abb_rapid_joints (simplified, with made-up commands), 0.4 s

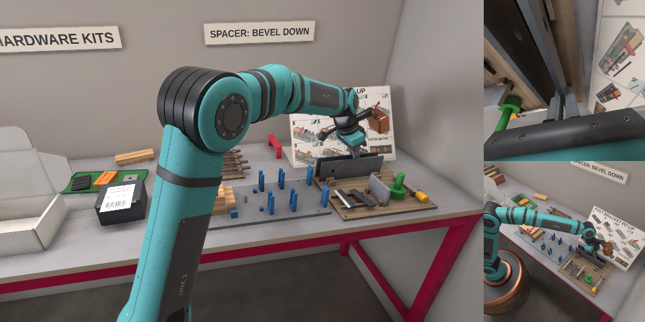R joints -2 18 89 -18 55 46, 897 -27 57, 33 -24 -91, 59 81 0, 6. Camera 40 -315 510, 62 62 -49, 70 -72 -2
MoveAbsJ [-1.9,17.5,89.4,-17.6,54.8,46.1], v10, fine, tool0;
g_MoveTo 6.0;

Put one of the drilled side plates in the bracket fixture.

MoveAbsJ [-2.0,17.1,88.0,-17.3,56.7,45.5], v20, fine, tool0;
g_MoveTo 0.3;
